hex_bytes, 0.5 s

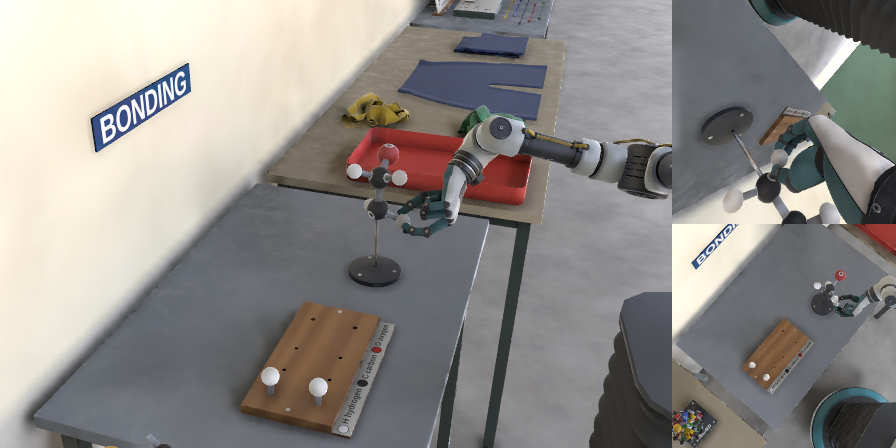R 155 688 1284, -94 32 -8, 25 52 -82, 20, tips 15 30 124, 25 65 126, 7 65 125, -10 43 56, -22 42 51. Base. Camera 823, 1 48 88, 100 -2 0

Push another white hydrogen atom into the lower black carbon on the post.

7CC77585A8187F7800F3F7FE8047FD7F67F27F77F97F67F88008008008008008007FB8017FD
